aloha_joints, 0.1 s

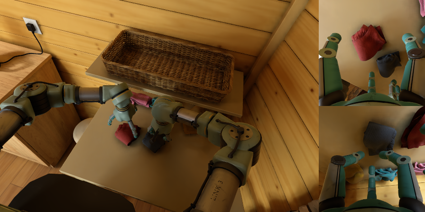R joints 88 23 -111 91 100 -76 43, 554 -109 114, 16 0 -99, 63 77 10, 40, tips 0 -28 147, 24 14 146, -24 14 147. L joints 73 18 -87 83 -142 99 27, 557 64 109, 11 0 -99, 98 -14 11, 142, tips 0 81 147, 71 -41 147, -70 -41 146. Torso joints 393. Base. Camera 118 -174 874, 60 13 -79, 29 -95 7
[1.281, 0.319, -1.527, 1.452, -2.482, 1.735, 0.472, 1.00, 0.000, 0.081, 0.147, 0.071, -0.041, 0.147, -0.070, -0.041, 0.146, 1.541, 0.409, -1.945, 1.581, 1.742, -1.328, 0.751, 0.28, 0.000, -0.028, 0.147, 0.024, 0.014, 0.146, -0.024, 0.014, 0.147, 0.393, 0.000, 0.000, 0.000]

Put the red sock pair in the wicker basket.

[1.262, 0.302, -1.527, 1.401, -2.458, 1.725, 0.443, 1.00, 0.000, 0.081, 0.147, 0.071, -0.041, 0.147, -0.070, -0.041, 0.147, 1.541, 0.409, -1.945, 1.580, 1.742, -1.327, 0.750, 0.28, 0.000, -0.028, 0.147, 0.024, 0.014, 0.147, -0.024, 0.014, 0.147, 0.393, 0.000, 0.000, 0.000]
